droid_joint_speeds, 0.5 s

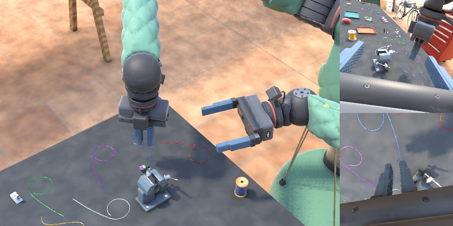R joints 124 47 -123 103 -70 78 13, 775 -278 888, 0 0 -100, -57 82 0, 14. L joints 100 30 -99 129 7 -65 -84, 696 -131 974, 83 -54 -11, -54 -84 0, 110. Torso joints 442. Camera 1305 328 1724, -52 -51 -68, -70 71 0

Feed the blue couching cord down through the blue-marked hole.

[-0.08, 0.03, -0.03, 0.07, -0.09, -0.08, 0.06, 0.87, 0.00, 0.00, 0.00, 0.00, 0.00, 0.00, 0.00, 0.00, 0.000]
